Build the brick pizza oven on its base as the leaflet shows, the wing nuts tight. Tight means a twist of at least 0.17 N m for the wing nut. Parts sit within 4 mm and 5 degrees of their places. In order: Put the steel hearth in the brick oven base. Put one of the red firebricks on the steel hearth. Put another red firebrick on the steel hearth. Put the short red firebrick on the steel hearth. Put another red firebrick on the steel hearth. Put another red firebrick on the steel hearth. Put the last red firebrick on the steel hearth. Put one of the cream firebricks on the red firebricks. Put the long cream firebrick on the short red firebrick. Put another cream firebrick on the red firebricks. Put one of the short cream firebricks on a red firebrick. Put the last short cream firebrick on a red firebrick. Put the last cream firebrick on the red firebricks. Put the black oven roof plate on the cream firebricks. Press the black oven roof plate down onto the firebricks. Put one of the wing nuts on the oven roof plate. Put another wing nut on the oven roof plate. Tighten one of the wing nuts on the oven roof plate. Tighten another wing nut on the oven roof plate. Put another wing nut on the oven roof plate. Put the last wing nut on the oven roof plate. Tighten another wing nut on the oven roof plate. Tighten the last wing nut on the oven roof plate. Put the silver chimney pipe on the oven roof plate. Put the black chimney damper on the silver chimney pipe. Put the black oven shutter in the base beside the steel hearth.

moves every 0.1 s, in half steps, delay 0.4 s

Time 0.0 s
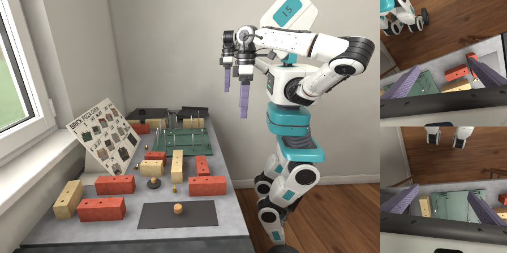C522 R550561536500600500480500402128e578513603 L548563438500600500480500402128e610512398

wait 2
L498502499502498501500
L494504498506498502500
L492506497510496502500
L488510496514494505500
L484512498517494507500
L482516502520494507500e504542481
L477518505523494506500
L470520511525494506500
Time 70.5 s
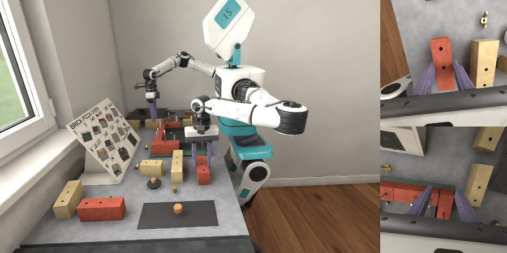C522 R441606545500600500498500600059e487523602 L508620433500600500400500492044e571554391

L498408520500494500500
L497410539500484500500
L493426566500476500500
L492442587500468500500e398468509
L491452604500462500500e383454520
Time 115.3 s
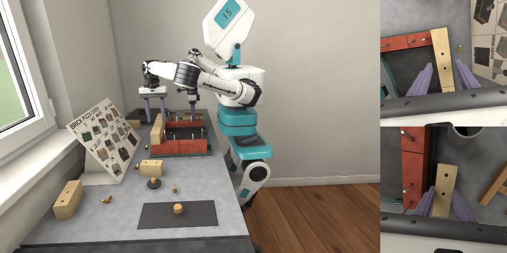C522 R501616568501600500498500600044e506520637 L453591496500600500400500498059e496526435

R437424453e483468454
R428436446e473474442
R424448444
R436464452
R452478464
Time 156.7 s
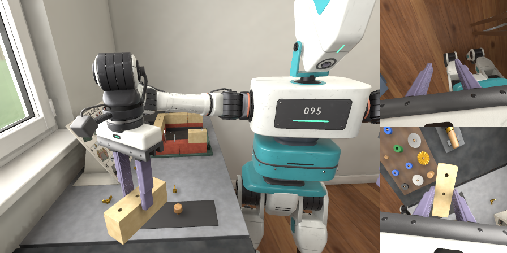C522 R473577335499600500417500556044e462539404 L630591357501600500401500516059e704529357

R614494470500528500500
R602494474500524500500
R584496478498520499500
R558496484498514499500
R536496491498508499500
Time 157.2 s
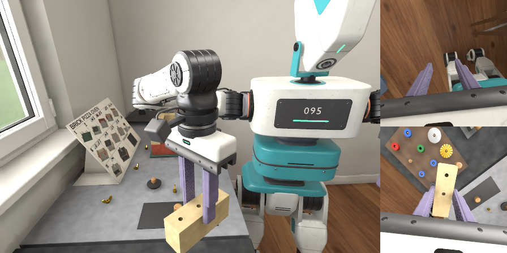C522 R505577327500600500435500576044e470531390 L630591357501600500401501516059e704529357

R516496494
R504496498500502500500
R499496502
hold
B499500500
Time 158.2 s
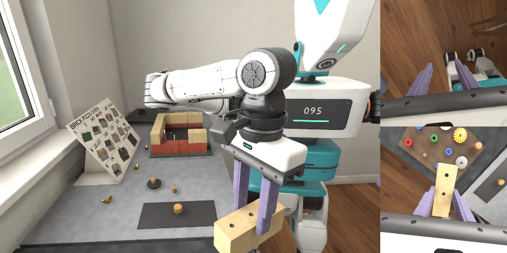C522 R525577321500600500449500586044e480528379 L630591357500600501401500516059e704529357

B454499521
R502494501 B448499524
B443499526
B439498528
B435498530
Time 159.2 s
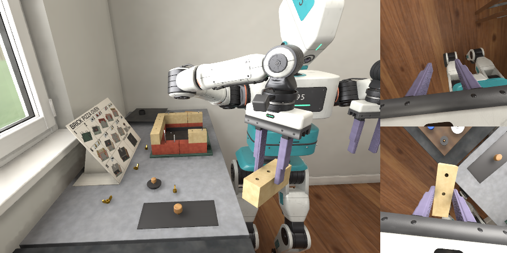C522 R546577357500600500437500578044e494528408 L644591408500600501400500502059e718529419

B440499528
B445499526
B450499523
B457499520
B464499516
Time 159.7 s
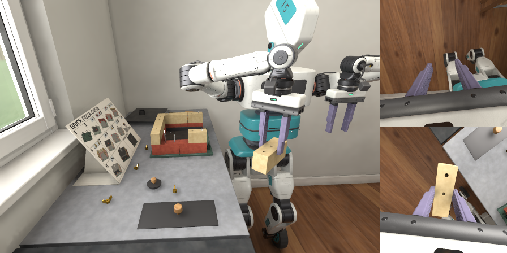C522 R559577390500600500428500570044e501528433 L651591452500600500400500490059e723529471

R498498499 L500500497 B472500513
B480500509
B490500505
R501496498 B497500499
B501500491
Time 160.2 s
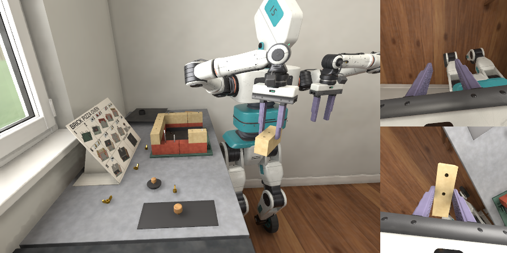C522 R566577413500600500423500563044e504528451 L652591482500600500402500482059e722529508

B502500481
B502500470
R497496500 B501500460
R497496500 B502500451
L497500500 B503500444
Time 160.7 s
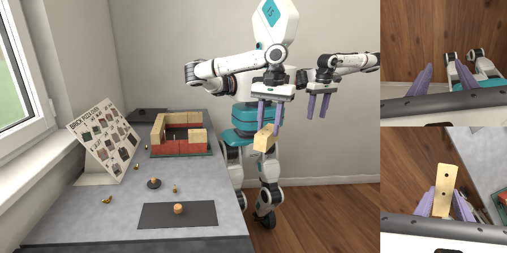C522 R566577418500600500422500563044e504528456 L651591488500600501402500481059e721529514

R499496502 B503500437
B503500431
B504499426
B504499423
B504500422
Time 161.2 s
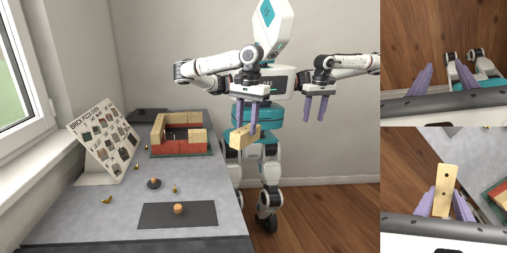C522 R545577422500600500434500575044e490528471 L641591478500600501400500497059e714529492

B504500423
B504500424
B504500427
B504500432
B504500438
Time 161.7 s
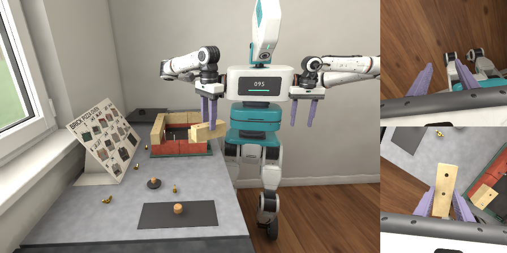C522 R512577439500600500457500590044e473528501 L619591465501600501403500526059e694529458

B503500445
B502499453
B502499461
B502500471
L503500500 B501501482
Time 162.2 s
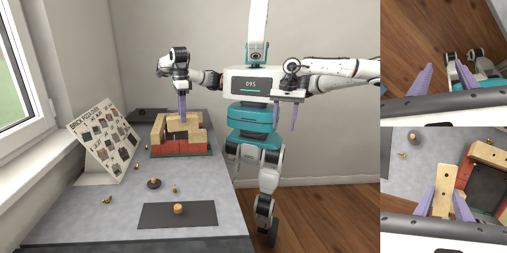C522 R487577462500600500483500599044e466528532 L597591458501600500414500551059e667529431

R504494498 B500500493
R504494498
hold
hold
hold
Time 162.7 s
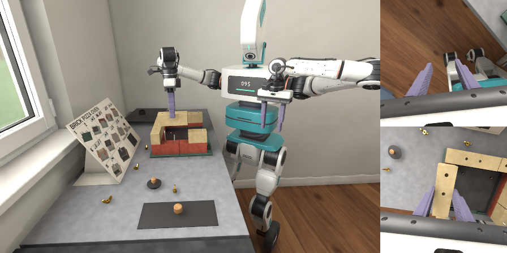C522 R476577476500600500497500600044e465528549 L585591457501600500421501562059e651529422

hold
R501502506
R500510510
R499516512500502500500
R499516512
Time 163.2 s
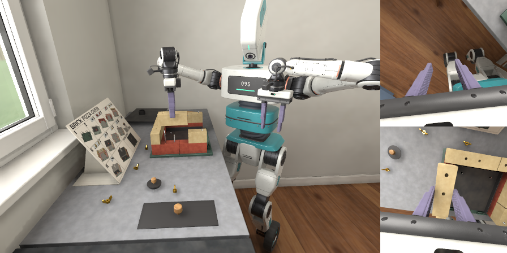C522 R477577476500600500497500600044e465528548 L585591458501600500421500562059e651529422

R499516512
R499512509
R501506506
hold
hold
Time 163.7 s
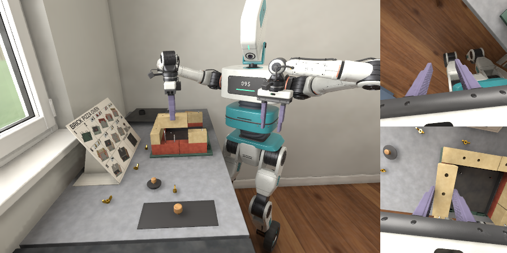C522 R476582479500600500498500600044e464530551 L585591458501600500421500562059e651529422

hold
R500498500
R501502498501500498500
R501506498
R500506500
R500506500
R502506501
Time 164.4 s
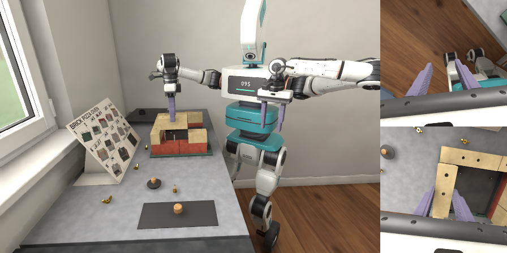C522 R476584480500600500498500600044e463531552 L585591458501600500421500562059e651529422

R502508501
R500506500
R500506500
R502506501
R502508501
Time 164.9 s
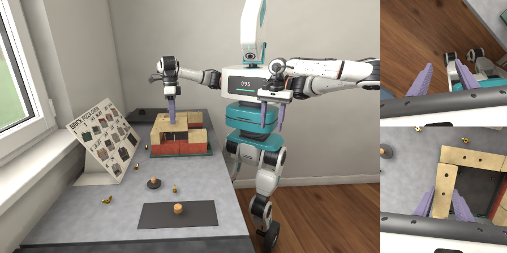C522 R476587480500600500498500600044e463532552 L585591458501600500421500562059e651529422

R500506500
R500506500
R500506500
R502506501
R502506501
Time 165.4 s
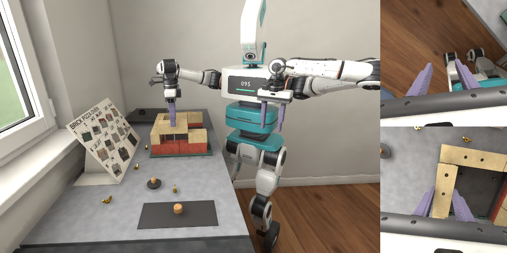C522 R476590480500600500498500600044e462534552 L585591458501600500421500562059e651529422

R500504500
R500500500
hold
hold
R502508501
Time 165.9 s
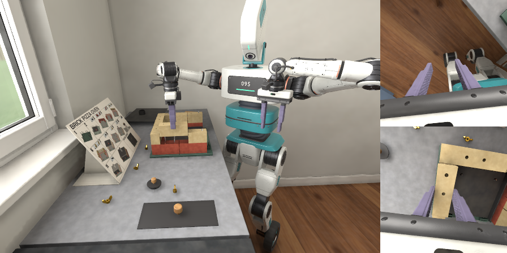C522 R476593480500600500498500600044e462535553 L585591458501600500421500562059e651529422

R502522501
R500534500
R500536500
R502526501
R500514500500500500515
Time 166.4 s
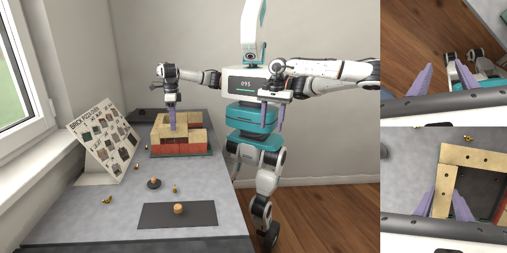C522 R476595480500600501498500600044e462535553 L585591458501600500421500562059e651529422

hold
hold
hold
hold
hold
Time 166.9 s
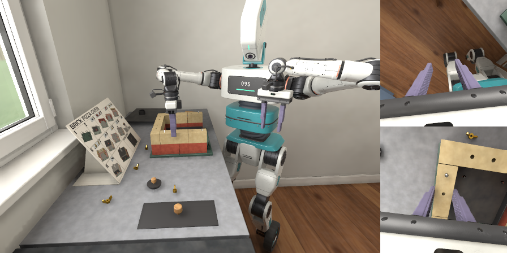C522 R476603480500600500498500600044e461539553 L585591458501600500421500562059e651529422

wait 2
R500488500
R500470500500500500460
R498450506500500500460
R495436514500498500460
R485438531500492500467
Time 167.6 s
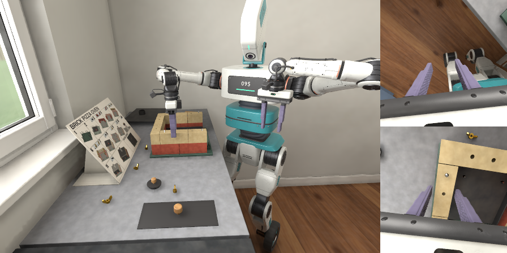C522 R476602480500600500498500600059e461539553 L585591458501600500421500562059e651529422

R476450552500484500500
R465476578500478500500e494498574
R456500596500474500500
R452512606500472500500
R448516608502470501500
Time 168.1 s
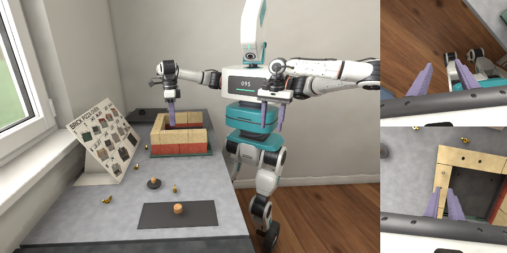C522 R475589483500600500495500600018e462535556 L585591458501600500421500562059e651529422

R450516609503468500500
R450516609503468500500
R449518611502470501500
R450518609500470500500
R450516609501470498500
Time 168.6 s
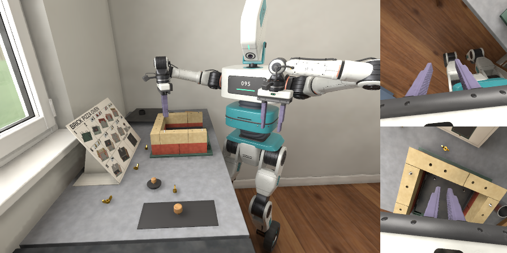C522 R463588509500600499470501595018e461540582 L585591458501600500421500562059e651529422

R450516609503470500500
R450518609502468501500
R448516608502468501500e544528556
R450516609502470501500e540530543
R450516609502470501500e537526538
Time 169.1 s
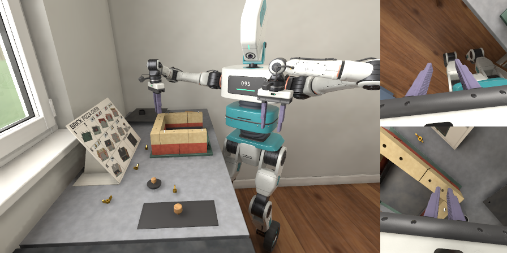C522 R449593539501600499444501583018e470550607 L585591458501600500421500562059e651529422

R448518608502468501500
R447518610502468501500e529498528
R447516610502468501500e528482527
R448516608502470501500e519480518
R448516608500470503500e507490507
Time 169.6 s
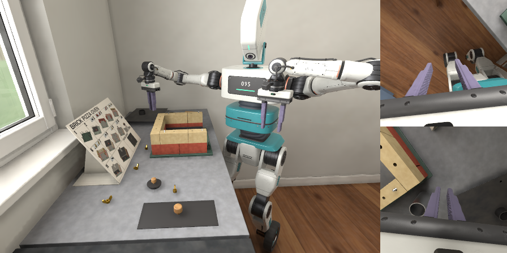C522 R435597569500600499422501563018e481557622 L585591458501600500421500562059e651529422

R446516608500468503500e500496500
R447518607500468503500e489496492
R450520602502470501500
R456520587503474502500
R463520569503480502500
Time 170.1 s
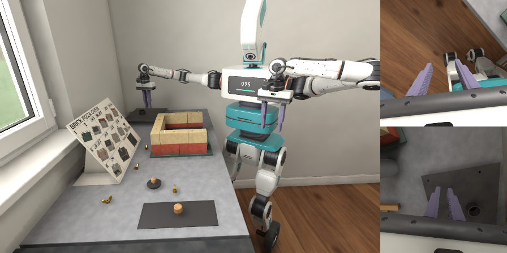C522 R421602600501600499407501538018e487555627 L585591458501600500421500562059e651529422

R473518545503488502500
R484516523502492504500
hold
R496502502
R497500498500500500500
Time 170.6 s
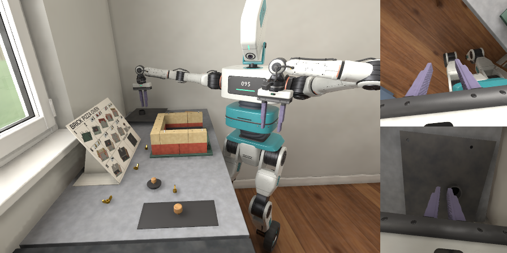C522 R409608626501600499401501513018e482553623 L585591458501600500421500562059e651529422

hold
hold
R500500500
hold
hold
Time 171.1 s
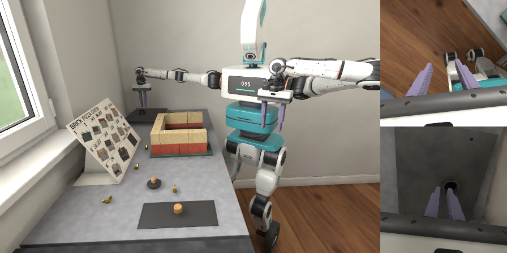C522 R407610629500600500400500510018e481553622 L585591458501600500421500562059e651529422

R498500499
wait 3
R501512498
R501524498
R500536500
R500544500
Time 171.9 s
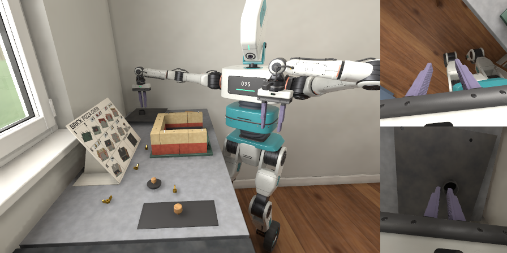C522 R407610629500600500400500510018e481553622 L585591458501600500421500562059e651529422

R500544500
R500538500
R500526500
R499514502
R499504502500500500500
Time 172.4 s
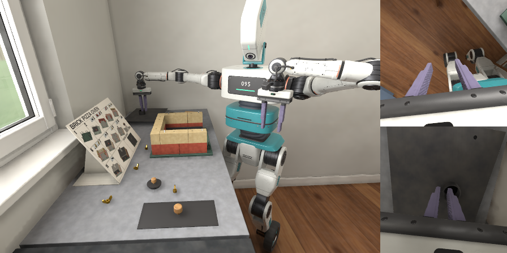C522 R407619629500600500400500510018e482554622 L585591458501600500421500562059e651529422

R500500500
hold
R500500500500500500482
hold
hold
hold
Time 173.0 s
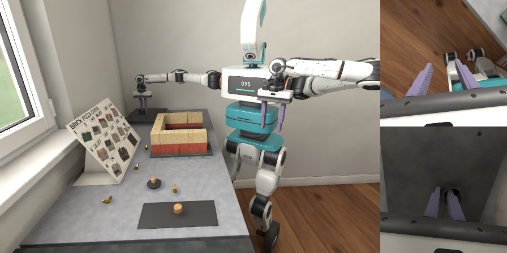C522 R407624629500600500400500510018e482554622 L585591458501600500421500562059e651529422

hold
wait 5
Re498488499 Le500500500
hold
Re497484498 Le500500500
hold
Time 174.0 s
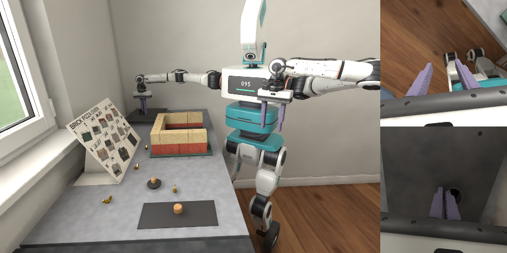C522 R407624629500600500400500510006e482554622 L585591458501600500421500562059e651529422

Re495484497
hold
Re496482495
hold
Re496484495
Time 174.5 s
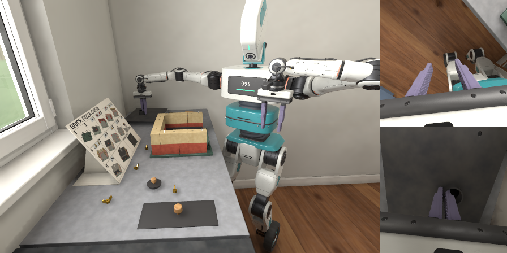C522 R407624629500600500400500510006e481551622 L585591458501600500421500562059e651529422

Re495482494
Re497480493
Re497482493
Re494482491
hold
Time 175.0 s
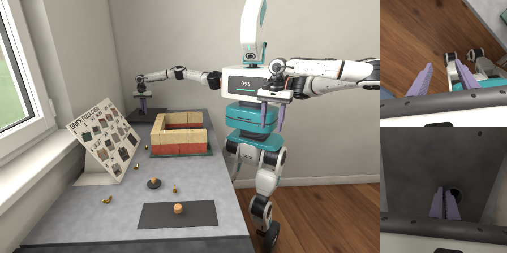C522 R407624629500600500400500510006e481546621 L585591458501600500421500562059e651529422

Re494484491
Re494478488
Re492480487
R501498498
R500490497
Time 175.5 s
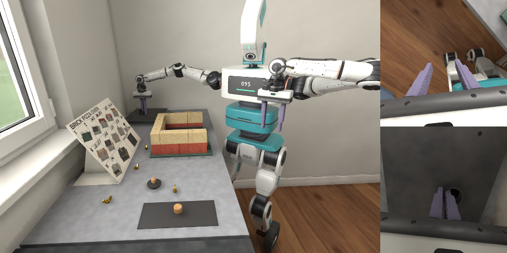C522 R407624629500600500400500510006e480542619 L585591458501600500421500562059e651529422

R499476492
R495454482e500478493
R494430474
R492400463500500500500
R491400450500498500500
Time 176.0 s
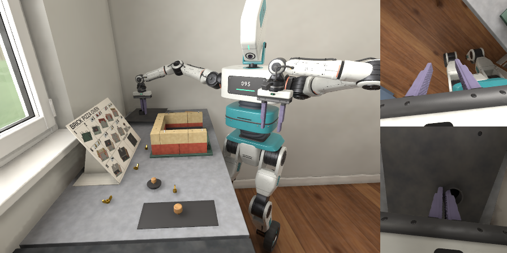C522 R407624629500600500400500510006e479538617 L585591458501600500421500562059e651529422

R489410443499498502500
R488418440497498500500
R488416440497496500500
R488418440
R488418438
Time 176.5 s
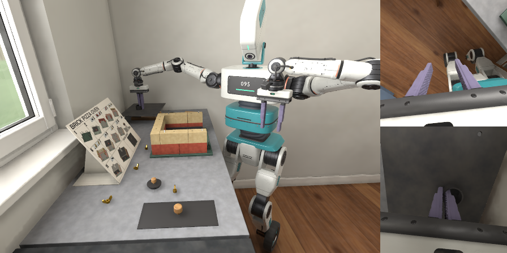C522 R404609620501600501400501509006e479531614 L585590458501600500421501562059e651529422

R492418438499498502500
R501420440499496502500
R514422439499496502500
R530426440500496500500
R542428441498496499500
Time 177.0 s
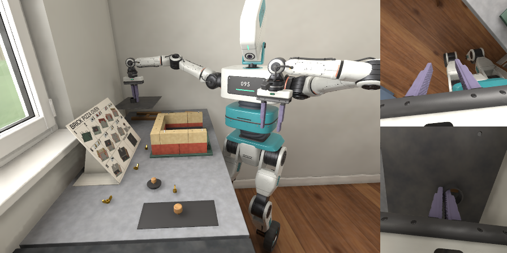C522 R400591604501600501400501507006e475525606 L585591458501600500421501562059e651529422

R548430443498496499500
R550432443498496499500
R553434442498494499500
R555434443498492499500
R558436446498488499500
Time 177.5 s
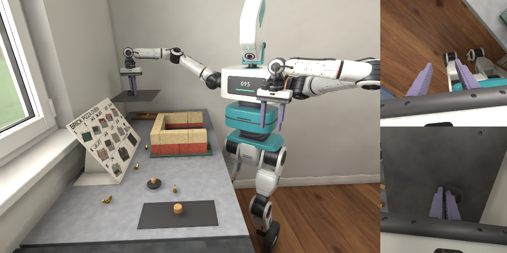C522 R404575588500600501400500504006e478515602 L585591458501600500421501562059e651529422

R561440448498484499500
R565442450500476497500
R565444453500472497500
R568444452498470499500
R569448454498472499500
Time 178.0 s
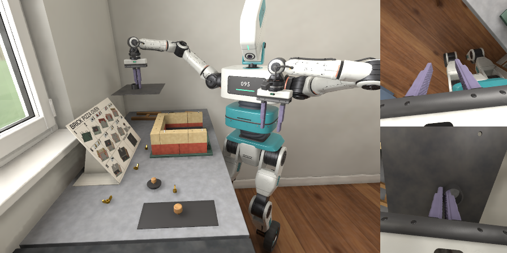C522 R417561573499600500400499498006e486506603 L585591458501600500421501562059e651529422

R574452457501476498500e519490508
R577460461500482497500e520490509
R579466465500488497500e527486510
R584470468500494497500e531484507
R587474471e536484508
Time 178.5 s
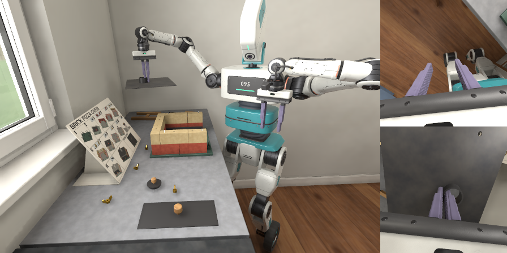C522 R435550559499600500404499472006e493500604 L585591458501600500421501562059e651529422

R584478471e521496512
R574478474e507502510
R560480481e509498504
R544484487e512494501
R526486491e508494499
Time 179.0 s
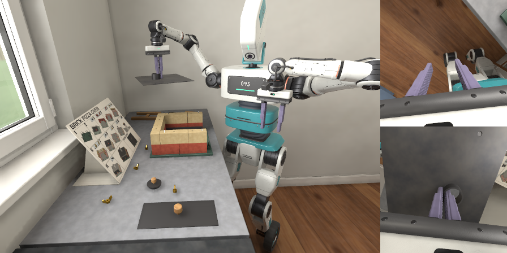C522 R456544550499600500407499463006e501497608 L585591458501600500421501562059e651529422

R511486495e505494496
Re502496497
hold
hold
hold
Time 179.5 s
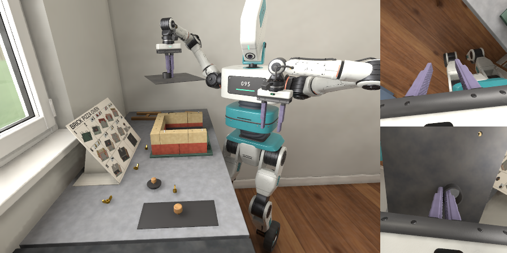C522 R471543545499600500407499463006e504497610 L585591458501600500421500562059e651529422

hold
R506486499
R507484500
hold
R504486501501500498500
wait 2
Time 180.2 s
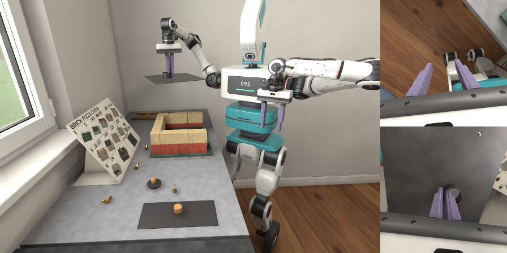C522 R471543545500600500407500463006e504497610 L585591458501600500421500562059e651529422

B500500504
B500500514
B500500527
R504486498 B500500539
B500500549
